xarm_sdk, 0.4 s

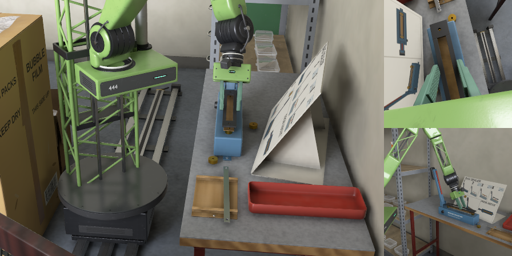R 728 52 92, 39 -32 -87, -63 -77 0, 39. Base. Camera 1802 -841 757, -72 51 -46, 57 82 2
arm.set_servo_cartesian([727.6, 52.4, 92.3, -179.8, -30.1, -39.4])
arm.set_gripper_position(316)
base.move(0.0, 0.0, 0.0)

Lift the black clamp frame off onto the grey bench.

arm.set_servo_cartesian([727.5, 52.5, 96.8, -179.8, -30.1, -39.5])
arm.set_gripper_position(245)
